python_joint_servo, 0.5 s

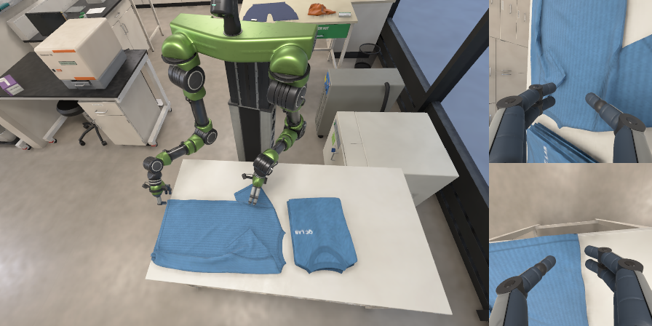R joints 21 -6 115 22 -76 146, 464 -324 883, 0 0 -100, -97 -24 0, 43, tips 0 -31 146, 12 29 147, -12 30 147. L joints -13 -30 140 11 -107 23, 344 148 928, 64 -8 -76, -76 -20 -62, 44, tips 0 31 146, 12 -29 146, -12 -30 146. Torso joints 664. Base. Camera 775 346 1960, -50 -25 -83, -34 94 -8
right.servo_j([0.366, -0.096, 2.003, 0.392, -1.326, 2.550])
right.gripper.move(0.043)
right.move_thumb(0.000, -0.031, 0.146)
right.move_index(0.012, 0.029, 0.147)
right.move_middle(-0.012, 0.030, 0.147)
left.servo_j([-0.230, -0.529, 2.442, 0.193, -1.860, 0.399])
left.gripper.move(0.044)
left.move_thumb(0.000, 0.031, 0.146)
left.move_index(0.012, -0.029, 0.146)
left.move_middle(-0.012, -0.030, 0.146)
torso.move(0.664)
base.move(0.000, 0.000, 0.000)

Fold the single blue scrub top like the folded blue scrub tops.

right.move_middle(-0.012, 0.029, 0.147)
left.servo_j([-0.203, -0.585, 2.467, 0.321, -1.821, 0.653])
left.move_thumb(0.000, 0.032, 0.145)
left.move_index(0.012, -0.029, 0.147)
left.move_middle(-0.012, -0.031, 0.147)
